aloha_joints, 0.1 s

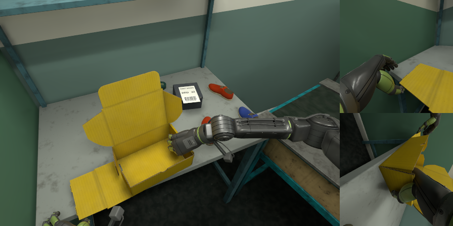R joints 63 35 -77 102 51 -46 -43, 543 -42 25, 70 -6 -71, -10 98 -17, 3, tips 14 35 123, 20 54 125, 6 52 124, -13 50 121, -28 51 109. L joints -13 15 3 127 -32 -58 79, 448 362 29, 69 8 -72, -39 -80 -46, 62, tips 15 -9 125, 21 -86 126, 4 -86 125, -12 -88 122, -28 -90 109. Torso joints 359. Base. Camera 150 196 657, 63 -33 -71, -46 -89 1
[-0.227, 0.259, 0.054, 2.225, -0.555, -1.017, 1.374, 0.64, 0.015, -0.009, 0.125, 0.021, -0.086, 0.126, 0.004, -0.086, 0.125, -0.012, -0.088, 0.122, -0.028, -0.090, 0.109, 1.093, 0.613, -1.349, 1.774, 0.884, -0.797, -0.759, 0.03, 0.014, 0.035, 0.123, 0.020, 0.054, 0.125, 0.006, 0.052, 0.124, -0.013, 0.050, 0.121, -0.028, 0.051, 0.109, 0.359, 0.000, 0.000, 0.000]

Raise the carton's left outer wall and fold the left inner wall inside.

[-0.131, 0.309, 0.087, 2.290, -0.328, -1.217, 1.281, 0.70, 0.015, -0.005, 0.125, 0.021, -0.087, 0.126, 0.004, -0.087, 0.125, -0.013, -0.088, 0.122, -0.028, -0.090, 0.109, 1.075, 0.618, -1.352, 1.778, 0.849, -0.776, -0.757, 0.00, 0.016, 0.070, 0.105, 0.020, 0.032, 0.114, 0.005, 0.040, 0.116, -0.012, 0.045, 0.119, -0.028, 0.051, 0.109, 0.359, 0.000, 0.000, 0.000]
